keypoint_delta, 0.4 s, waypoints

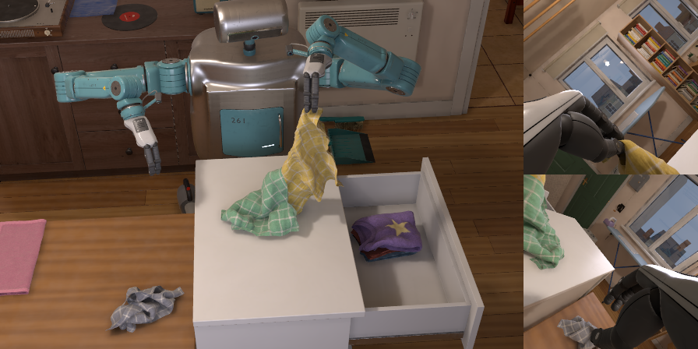R -321 1247 1515, 7 98 -16, 38 -17 -91, 40, tips 15 20 124, 21 74 126, 4 74 126. L 100 1028 1465, -7 82 -57, 10 57 81, 0, tips 14 -39 125, 22 -51 126, 4 -49 125. Base. Camera 1600, -1 65 76, 100 2 0

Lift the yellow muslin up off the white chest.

R500500500502499496498501504t500500501i500500500m500500500 L499495503500500497500500498t502487496i499508497m500502499
